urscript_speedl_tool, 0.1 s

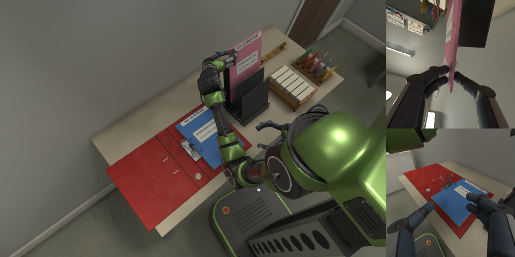R 337 942 466, -90 43 9, 3 -14 99, 59, tips 0 -39 145, 12 37 147, -12 37 146. L 205 790 782, 69 12 71, -71 30 63, 6, tips 0 12 146, 12 -11 147, -12 -11 147. Base. Camera 1922, 5 88 47, 100 -5 0

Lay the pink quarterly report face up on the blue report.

speedl(in_tool([0.000, 0.000, 0.000, 0.00, 0.00, 0.00]), a=5) # right
rq_move(134) # right
set_thumb([0.000, 0.000, 0.000]) # right
set_index([0.000, 0.000, 0.000]) # right
set_middle([0.000, 0.000, 0.000]) # right
speedl(in_tool([-0.003, -0.002, 0.011, 0.00, 0.00, 0.00]), a=5) # left
rq_move(255) # left
set_thumb([0.000, -0.015, 0.000]) # left
set_index([0.000, 0.013, 0.000]) # left
set_middle([0.000, 0.013, 0.000]) # left
set_base([0.000, 0.000, 0.00])
